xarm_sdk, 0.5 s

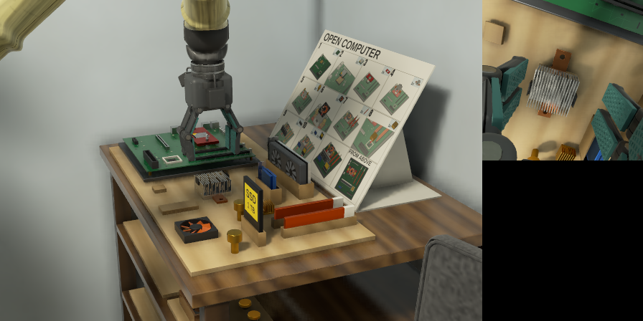R 717 -183 95, 2 1 -100, 89 -45 1, 79. Camera -215 -1077 544, 71 62 -35, 66 -76 -1
arm.set_servo_cartesian([716.6, -183.0, 94.9, 179.3, -0.8, 63.0])
arm.set_gripper_position(597)

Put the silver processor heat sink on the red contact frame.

arm.set_servo_cartesian([699.7, -202.6, 84.1, 180.0, -0.4, 63.0])
